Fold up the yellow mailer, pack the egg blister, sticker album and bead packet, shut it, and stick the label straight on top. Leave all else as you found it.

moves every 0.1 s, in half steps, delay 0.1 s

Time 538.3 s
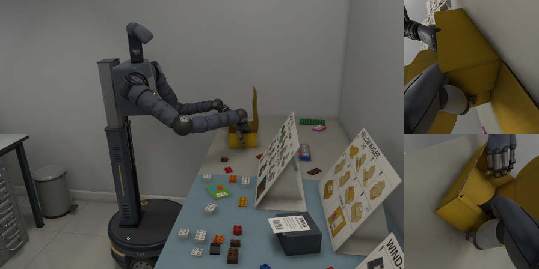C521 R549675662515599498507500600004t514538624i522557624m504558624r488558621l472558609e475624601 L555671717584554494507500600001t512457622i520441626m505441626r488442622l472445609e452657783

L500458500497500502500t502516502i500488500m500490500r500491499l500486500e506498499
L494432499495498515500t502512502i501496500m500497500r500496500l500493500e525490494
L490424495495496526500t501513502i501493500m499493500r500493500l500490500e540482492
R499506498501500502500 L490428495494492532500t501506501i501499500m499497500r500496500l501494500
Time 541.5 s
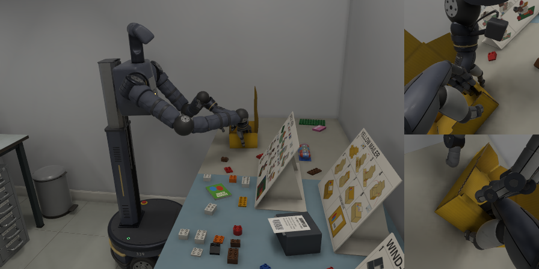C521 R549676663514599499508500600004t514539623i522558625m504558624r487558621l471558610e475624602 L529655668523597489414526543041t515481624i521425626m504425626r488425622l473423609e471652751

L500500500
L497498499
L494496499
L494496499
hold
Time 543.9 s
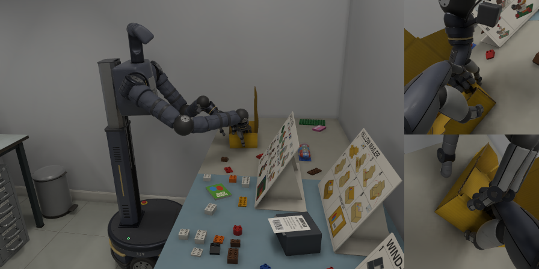C521 R549676663513599499508500600004t514539623i522558625m504558624r487559621l471558610e475624602 L529660668525596487415528544043t515481624i522421626m504425625r488425621l473423609e468654754

Rt499512496m500497499 L499476503504484510500r499496501
Rt499511496r500499500l501498499 L496482505503482508500i499506499r499496501
L495498503503486505500i500497500r500501500
Rt499510496l502499499 L498508501502490503500i500494501r500503500
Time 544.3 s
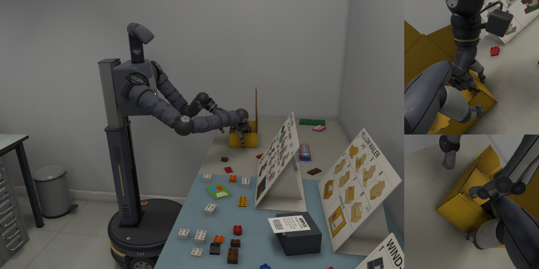C521 R549676663513599499508500600005t514539623i522559625m504559624r487559621l472558609e475624602 L529657669521597492409522534038t515481624i521432624m504425625r487421622l473423609e470653749

Rl501500500 L500514500
L500516500501498502500r500502500
Rl499501500 L500518500
L502526499i501498500
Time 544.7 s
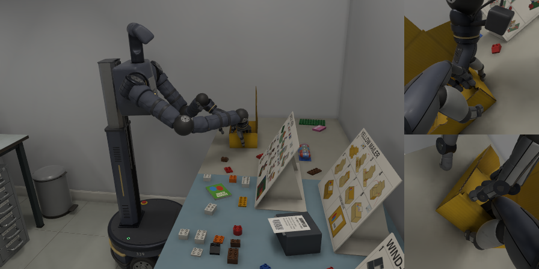C521 R549676663514599499508500600005t514539623i522559625m504559624r487559622l473558609e475624602 L528658669521598492408522531041t515481624i520426625m504425625r487424622l473423609e469654747

L503532501
L501536502
hold
R502504496 L503534501i501498502
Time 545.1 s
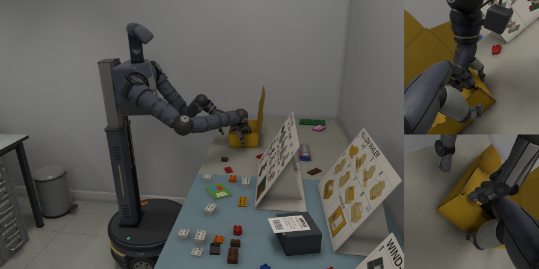C521 R549676663514599499508500600005t513539623i522559625m504559624r487559622l472559609e475624602 L528659669523597491408524531041t515481624i521425624m504425625r487424622l473423609e468654748

Rt500509497
hold
hold
L504538502
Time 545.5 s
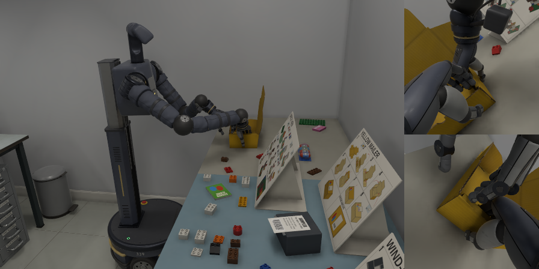C521 R549676663514599499508500600005t513539623i522559625m504559625r487559622l472559609e475624602 L528659669523597491408525531041t515481624i521425625m504425625r487424622l473423609e468654748

L504542502i500498502
L505546504
L505550504
Le500500507
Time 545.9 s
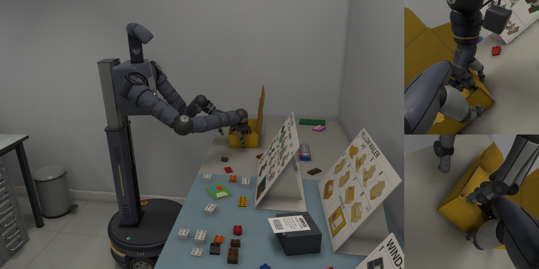C521 R549676663514599499508500600005t513539623i522559625m504559625r487559622l472559609e475624602 L528659668524596490409526531041t515481624i521425625m504425625r487424622l473423609e467655748

hold
hold
hold
Li501499501
hold
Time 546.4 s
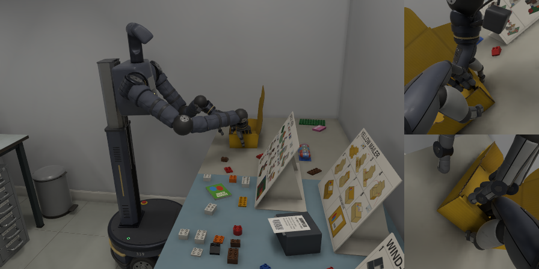C521 R549676663514599499508500600005t513539623i522559625m504559625r487559622l472559609e475624602 L528659668525596489409527531041t515481624i521425626m504425625r487424622l473423609e468654749

hold
L507522507508502514500
L509494511510504513500
L512472528507508507500
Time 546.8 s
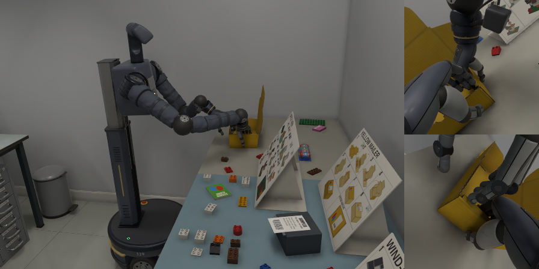C521 R549676663514599499508500600005t513539623i522559625m504559625r487559622l472559609e475624602 L528659669523597490409525532042t515481624i521424626m504425625r487424622l473423609e468654749

L512452546501510502500e523482540
L510450576499514498500i499501499e521478579
L514460595500518496500e511480601
L521476588505526492500
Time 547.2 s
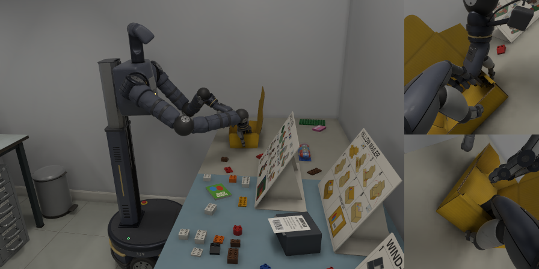C521 R549676662514599499508500600005t513539623i522559625m504559624r487559622l472559609e475624602 L530651679521597491411523539042t515481624i522424626m504425625r487424622l473423609e473651758

L527488566508532490500i500501500m500501501r500501500
L531494547513534490500
L531498535514534489500m500499500
L532502532515534491500m500501500
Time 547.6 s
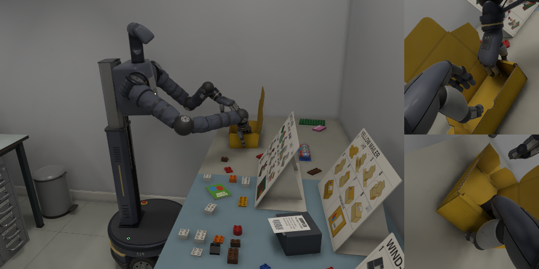C521 R549676662513599499508500600005t513539623i522559625m504559624r487559622l472559609e475624601 L536648694526596491424526559041t515481624i521425626m504425626r487425622l473423609e474645776

L532504532514534492500t500499500i500501500r500501500l500501500
L532502532514534492500
L529502531514534489500i500501500
L529502531514534489500
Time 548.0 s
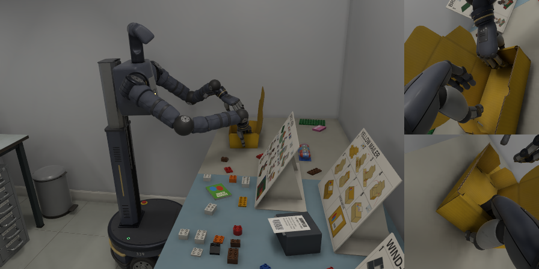C521 R549676662513599499508500600005t513539623i522559625m504559624r487559622l472559609e475624602 L543648701531595494443523579039t515480624i521426626m504426626r487426622l472424609e476638786

L531502530515534491500i500501500m500501500
Rt502509497i499494498m500498499r500498499 L531502530515534491500t500499500
L529502531513534490500r500501500l500501500
L530502533513534490500
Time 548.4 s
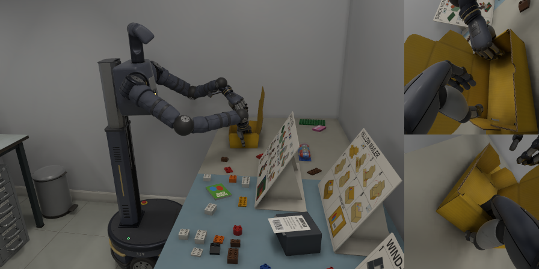C521 R549676662513599499508500600005t513539623i522559625m504559624r487559621l472559609e475624602 L549648708537593496467517593038t515480624i521427626m504427626r487426622l472424609e479631791

L532502532515534491500i500501500m500501500
L531502530515534491500t500499500
L529502531514534489500r500501500l500501500
L528502530513532490500
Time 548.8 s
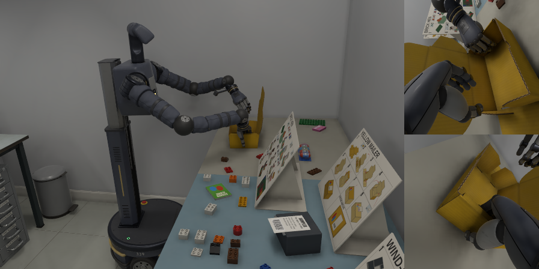C521 R549676662513599499508500600005t513539623i521559625m503559624r487558621l472559609e475624602 L556648714543590496492508599037t515479624i521428626m504428626r487427622l472425609e481626793

L525500525512528493500
L514502515509516495500
hold
hold
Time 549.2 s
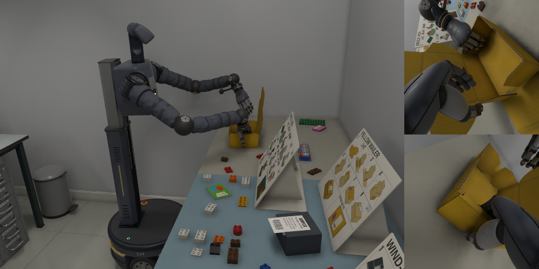C521 R549676662513599499508500600005t513538623i521559625m503559624r487558621l472559609e475624602 L561648720547588494512500599036t515479624i521428626m504428626r487428622l472425609e484623792

L500500500500500500500
hold
L502504499i500501500m500501500l500501500
L507526500499498498500t500499500
L510550501500498496500t499500500r500502500l500502500
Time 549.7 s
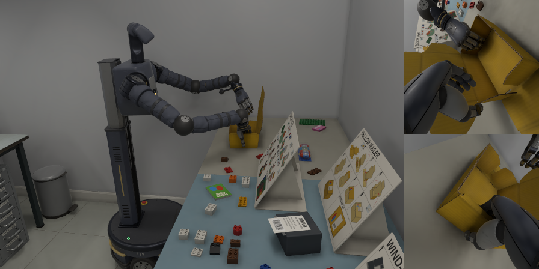C521 R549676662513599499508500600005t513539623i521559625m503559624r487558621l472559609e475624602 L561649720548588494512500599035t515479624i521429626m504428626r487428622l472426609e484623792

L508558502t500493499i500504499m500502499
L507554500t500497500i500502500m500502500r500503500l500502500
L506550501t501490498i500506499m500503499
L503546501t500501500i500499500m500501500r500501500
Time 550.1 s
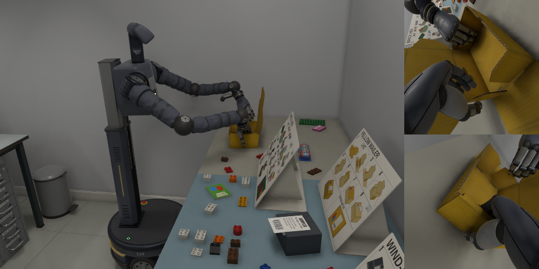C521 R549676662513599499508500600005t513539623i521559625m503559624r487558621l472559609e475624602 L563661720549587494511500599029t515475624i521432625m504430625r487430622l472428609e482627791

L502528499i500499500
hold
L500500500
Lt500498500i500503500m500503500r500504500l500504500
Lt500496500i500504500m500504500r500505500l500505500
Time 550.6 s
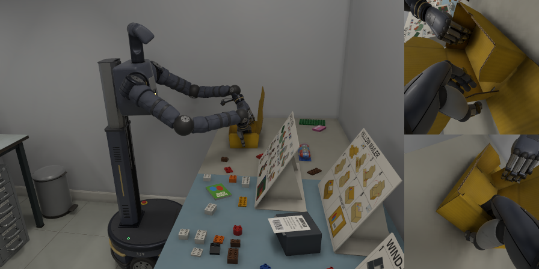C521 R549676662513599499508500600005t513539623i521559625m503559624r487558621l472559609e475624602 L563666720549587495511500599029t515475624i521431625m504431625r487431622l472428609e481630790

Li500504500m500504500r500505500l500505500
Lt500497500i500504500m500504500r500505500l500506500
Lt500497500i500504500m500504500r500505500l500506500
Li500505500m500504500r500505500l500506500
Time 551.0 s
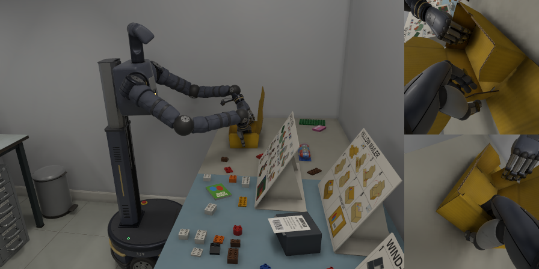C521 R549676662513599499508500600005t513539623i521559625m503559624r487558621l472559609e475624602 L563666720549587495511500599021t515471624i521436625m504436625r487437622l472434609e481630790

Lt500497500i500505500m500504500r500505500l500506500
Lt500497500i500505500m500504500r500505500l501506500
Lt500497500i500505500m500504500r500505500l501506500
Lt500497500i500505500m500504500r500505500l500505500
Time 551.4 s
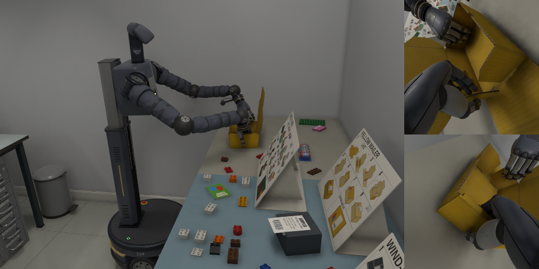C521 R549676662513599499508500600005t513539623i521559625m503559624r487558621l472559609e475624602 L563666720549587495511500599012t515468624i521442625m504441625r487443622l472442610e481630790

Lt500496500i500505500m500504500r500503500
Lt500501500i500505500m500505500r500500499
Lm500505500
Lt500492498i500504498m500501499r501503499l501503500
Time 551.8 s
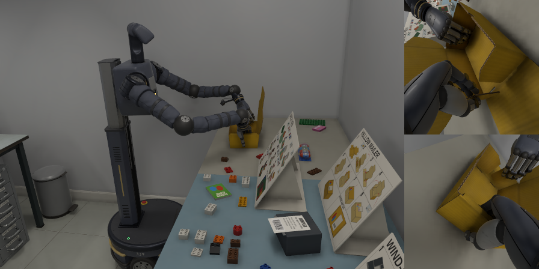C521 R549676662513599499508500600005t513539623i521559625m503559624r487558621l472559609e475624602 L563666720549587494511500599005t515467624i521447626m504446625r487445622l472447610e481630790

Lt502474491i499512494m500504497r501503499
Lt505461481i498518490m500508495r501505498
L500500500499498498500t506460477i498521488m501511493r501508496
Li497523487m501513493
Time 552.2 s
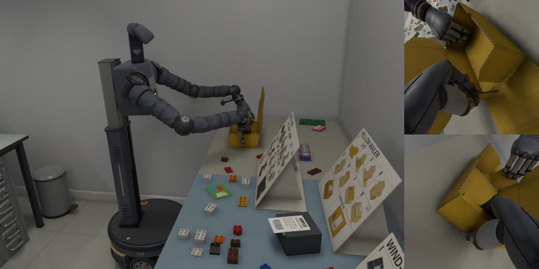C521 R549676662513599499508500600005t513539623i521559625m503559624r487558621l472559609e475624602 L563666720549587494511500599000t515462623i521451624m504447625r488445622l473450610e481630790

Ll500501500
hold
hold
hold
L500504500
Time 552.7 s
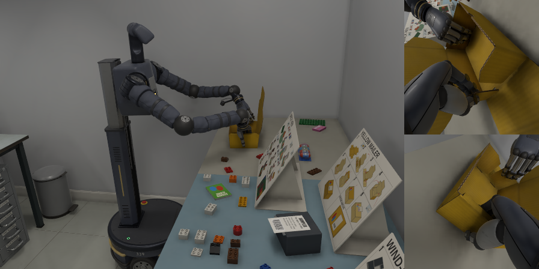C521 R549676663513599499508500600005t513539623i521559625m503559624r487558621l472559609e475624602 L563666720550587494511500599000t515461623i521450625m504447624r487445622l473451610e480630790

L496510498501500497500
L495514496
L493518497501500497500
L493520497501498497500
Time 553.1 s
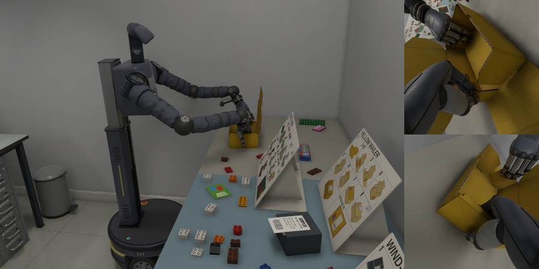C521 R549676663514599499508500600005t513539623i521559625m503559624r487558621l472559609e475624602 L562666719551586494511500599000t516461623i521450625m504448624r488447621l473451610e480630790

L494522499501498497500t505463478i497525486r501505498
hold
hold
L504516502
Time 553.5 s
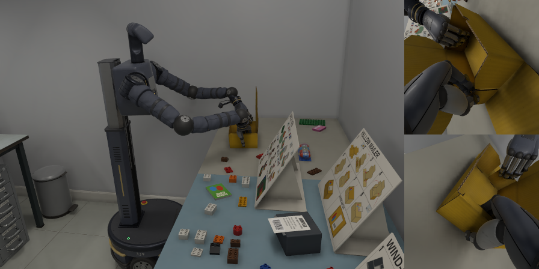C521 R549676663514599499508500600005t513539623i521559625m503559624r487558621l472559609e475624602 L561667718553584494511500599000t516461623i521450625m504449624r488448620l473451610e478632791

Lm501510495
R502504499499500498500t502512496i500492497m500497499
R502504499498500489500t503518493i500488496m501495498l500499500
R502506499498502478500t503519493r500498499
R503506498497502469500m501494498
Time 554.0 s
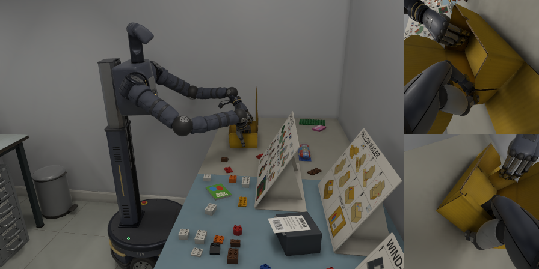C521 R549676663519598498508501600004t513539623i522558625m504559624r487558621l472558609e474624601 L561667718554584494511500599000t516461623i521450625m507449624r488448620l473451610e478632791

R505506497497502464500l501499500
R505506497497502464500t502519492m500494497
R505506497497502464500
R506506499497502464500 Li497526485r500503499
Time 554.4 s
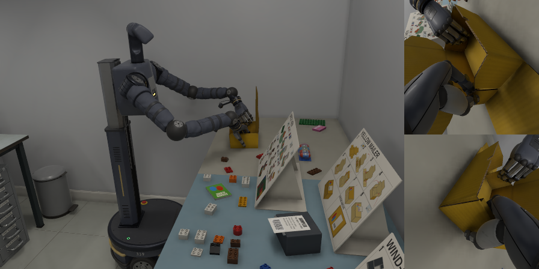C521 R550676662543590495509501600004t514539623i523558625m504559625r487559621l472559609e468627594 L561667718554584494511500599000t516461623i521450625m507449624r488448620l473451610e478632791

R504506500498502466500
R504508500499502472500
R504512500498502482500i498490496l499498500
R504520500498500489500
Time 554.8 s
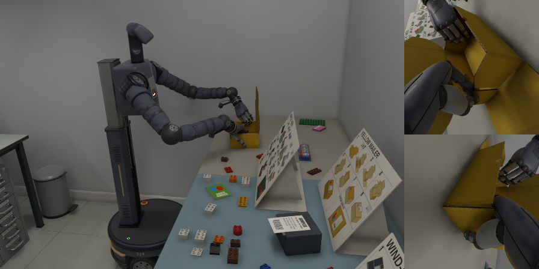C521 R551676662560580493511500599004t515538624i523557625m504558624r487559621l473558609e462631591 L561667718554584494511500599000t516461623i521450625m507449624r488448621l473451610e478632791

R506526499499498491500
R505532497
R505538497t503524490i499490496m500497499r501498500l501499499 Lt506463479i497527485r501504498
R505544497499498491500
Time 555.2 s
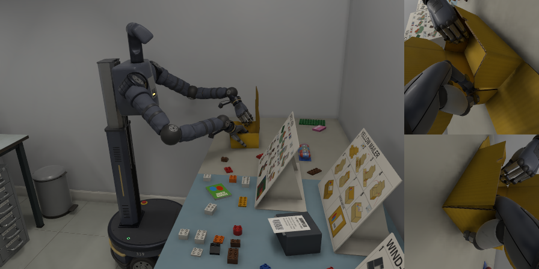C521 R551676663560579492512500599004t515537624i521556624m504557624r487558621l472558610e462631591 L561667718554584494511500599000t516461623i521450625m507449624r488448621l473451610e478632791

R503548498
R503550498r501497499
hold
Rr500497499
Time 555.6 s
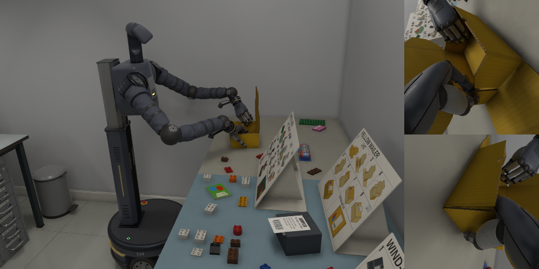C521 R551676663560579492512500599004t514537624i521556624m504557624r488558621l472558609e462631592 L561667718554584494511500599000t516461623i521450625m507449624r488448620l473451610e479632791

hold
hold
hold
Le497508495
Le490528480
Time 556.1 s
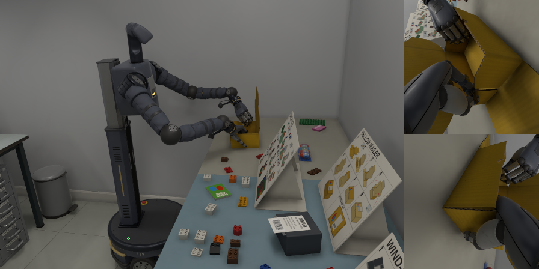C521 R551676663560579492512500599004t514537624i521556624m504557624r487558621l472558609e462631592 L561667718554584494511500599000t516461623i521450625m507449624r488448620l473451610e478632791

Le484544467
Le482546459
Le483544454
Lt507463479i497527484r500503499e483544449
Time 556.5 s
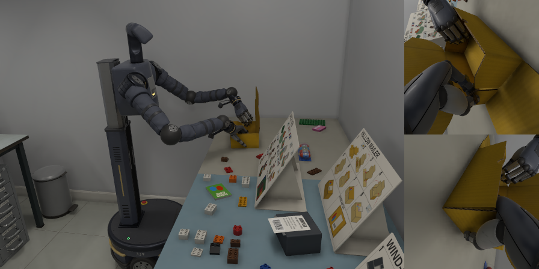C521 R551676663560579492512500599004t514537624i521556624m504557624r487558621l472558609e462631592 L561667718554584494511500599000t516461623i521450625m507449624r488448620l473451610e476639785

Le483540447
Le484536444
Le486532443
hold
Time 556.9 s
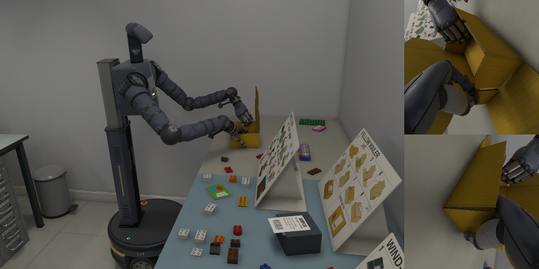C521 R551676663560579492512500599004t514537624i521556624m504557624r487558621l472558609e462631592 L561667718554584494511501599000t516461623i521450625m507449624r488448621l473451610e473647774

Le496510482
hold
hold
hold
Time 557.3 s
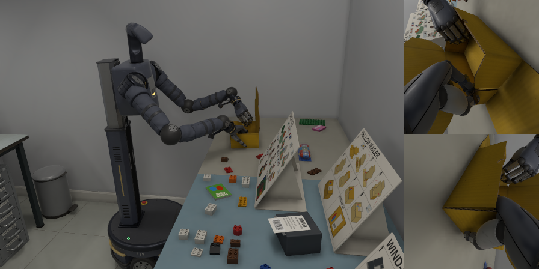C521 R551676663560579492512500599004t514537624i521556624m504557624r487558621l472558609e462632592 L561667718554584494511500599000t516461623i521450625m507449624r488448621l473451610e472650769

R502538496500498493500t505531485i499487495m501495498r501496499 Lt506465481i497526485
R502526496500498496500t505533483i499487494m501494497 Lt504474488i498520490m498508496r500502499
R502514499500498496500i499486494 Lt501491497i499507497m499502499r500501500
R502506499501500497500 Lt500501500i500499500m501499500r500499500l500499500
R502504499r500495498 Lt500502500i501498500m501498500r500497500l500497500
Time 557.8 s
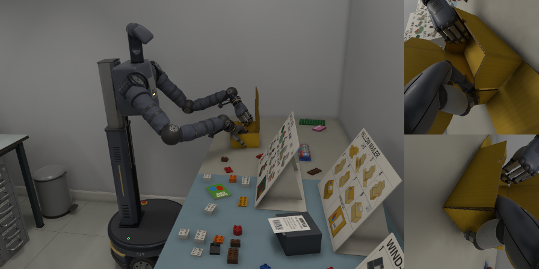C521 R551676663559580491513502599004t514538624i522556624m505558624r488558622l472558609e462631592 L561667718553584494511500599000t516463623i521450625m506449624r487448621l473451610e472650769

L504508502t500499499i500499500m501499500r500499500l500499500
R500504500t505532484 L500474500t501500500i500499500m500499500r500498500l500498500
L499438498t500504500i500493500m501495500r500494500l500494500
L497420499498498501500t500514500i500481500m500484500r499483501l499481500
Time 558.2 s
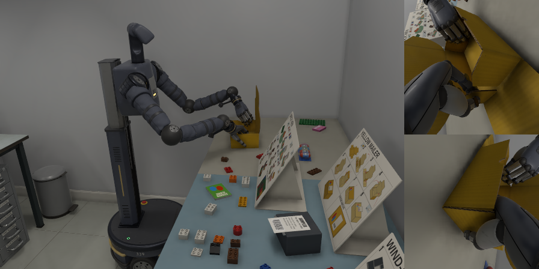C521 R551676663560580491513501599004t515538624i523557625m505558624r487557622l473557609e462631591 L561665718553585495511500599002t516465624i521448625m507447624r487445621l473449610e472649769

R501504497 L494420501495496503500t499506501i500491500m498492501r500493501l499489500
R497504488 L484444505488488507500t499510501i500489500m498490501r500490501l500488500
R492504476500502500500 L473470505484480512500t499503501i500496500m498496501r501497500l501493499
R489504471 L466488507481476514500t500509500i500489500m499489500r500490500l500489500
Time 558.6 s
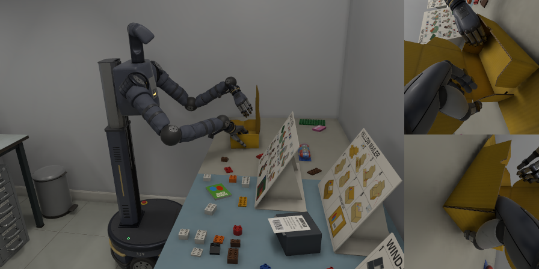C521 R550676661560579491513501599004t515539624i523557625m505558624r487557621l473557609e461631590 L559650719550586493504506600026t515475625i521434625m506434625r487433622l472433610e476646770

R490504469502502499500 L464492506478474514500t500500499i500498500m499497500r500498500l500496500
R490502469 L464496506476474515500t500507500i500492500m499491500r500492500l500491500
R490502469500502500500 L465496508479474515500t500502500i500498500m499497500r500497500l500496500
R490502469 L465496508479474515500t500508500i500492500m499492500r500492500l500491500e462528488
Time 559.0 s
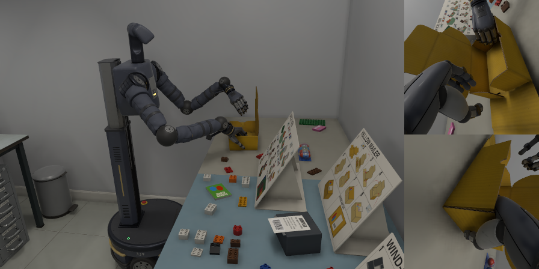C521 R548676655560580491514501599004t515538624i523557625m505558624r487557622l473557609e457630586 L551648720542590487484522596040t515481624i521426625m504425625r487425622l472423610e468652771

R491502470500502500500 L465496508478474514500t500503500i500498500m500498500r500498500l500498500
R494502483501502497500 L464500506477476512500t500507500i500493500m500493500r500493500l500494500
Rt504531484i497484493 L465506508478476506500t500503500i500497500m500498500r500497500l500498499
L466518509477474500500t500506500i500494500m500494500r500494500l501496500e425534500
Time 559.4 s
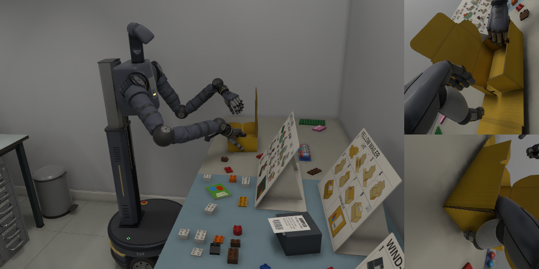C521 R546676650560579490516501599004t515538624i523557625m505558624r487557622l473557609e454628583 L543648722537591479464534587052t515487624i521420626m504419625r487419622l472417610e459658769

R500502500500500500500 L467528511477474493500t500503500i500497500m500497500r500497500l500497500e409534512
L467532511477474489500t500505500i500495500m500495500r500495500l501498500e400528517
L467532511478476488500l500497500e399522511
L470530509479476489500t500504500i500496500m500497500r500497500l500496499e404518496
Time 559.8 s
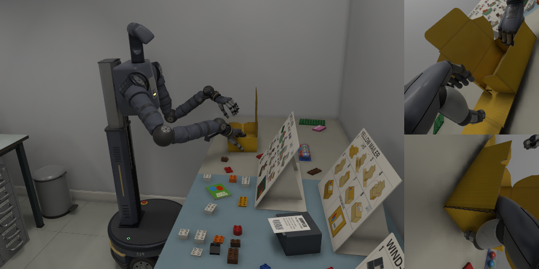C521 R546676650559580489516501599004t514539624i520557624m505558624r487557621l473557609e454628582 L536653724546584472451551571062t515492624i521415626m504414625r487414622l473413609e441665770

L475526509482480490500i500498500m500498500e417512495
L484516505489488493500e450504498
hold
R503502501
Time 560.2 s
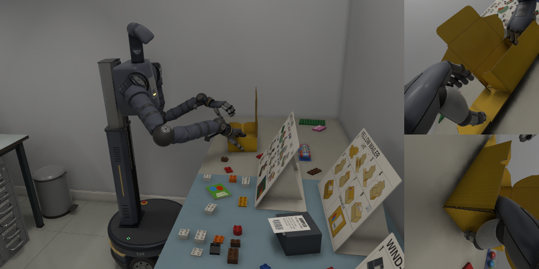C521 R546676650559580489516501599004t514539624i520557624m505558624r487557621l473557609e454628583 L532657725555578469446561558067t515494624i521412626m504412625r487412622l472409609e424667770

hold
Rt502524489i500488495m500495498r501497499
Rt501509497i500496498m500498499r500499500
Rt500499500i500501500m500501500r500501500l500501500
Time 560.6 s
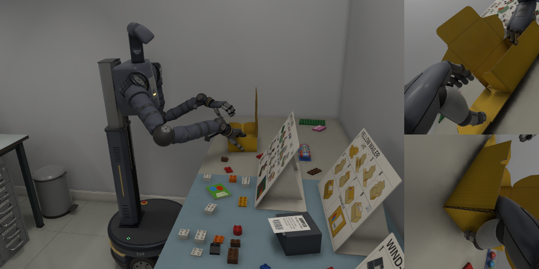C521 R546676650559580490516501599004t514538624i520557624m504558624r487558622l473557609e454628583 L532657725555578469446561558067t515495624i521412626m504412625r487412622l472409609e424667770

Rt500498500i500502500m500502500r500502500l500502500
Rt500497500i500503500m500503500r500504500l500504500
Rt500497499i500504500m500505500r500505500l500505500
Rt501494500i500504501m500505501r500506500l500508500
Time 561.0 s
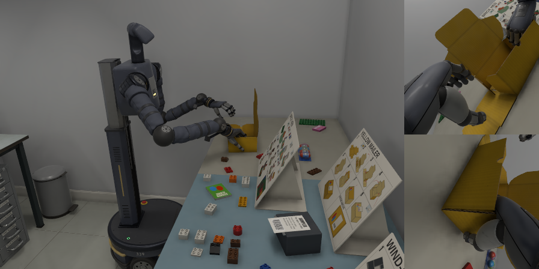C521 R546676650560580489516501599011t514534624i520560624m504560624r487561622l473560609e454628583 L532657725555578469446561558067t515495624i521412626m504412625r487412622l472409609e424667770

Ri500504501m500503501r500504500
Ri501502501
Ri501502500
hold
hold
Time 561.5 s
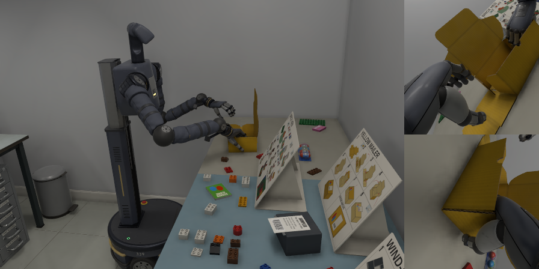C521 R546676650560580490516501599020t515529624i521564625m504564625r487565622l473567609e454628583 L532657725555578469446561558067t515495624i521412626m504412625r487412622l472409609e424667770

R500496500t500498500i500502500m500502500r500502500l500502500
R500466500
R500432500t500496500i500503500m500504500r500503500l500504500
R500408500502502499500
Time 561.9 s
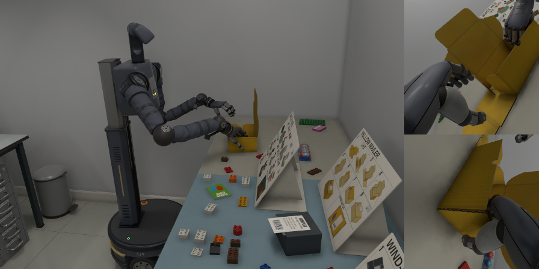C521 R546671650560579490516501599024t515527624i521566625m504566625r487567622l473569609e454628582 L532657725555578469446561558067t515495624i521412626m504412625r487412622l472409609e424667770

R499406503503504501500i500503500m500503500r500502500
R495430510509514506500
R491462515516524511500
R490482518519530512500
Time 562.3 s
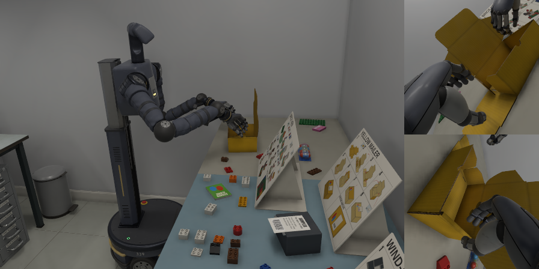C521 R545655651557582489523497597029t515525624i521569625m504569625r487569622l473571609e456622580 L532657725555578469446561558067t515495624i521412626m504412625r487412622l472409609e424667770

R488488519519532512500t500499500r500501500l500501500
R488490519520532513500
R490490518520530513500m500501500
R490490518519530512500
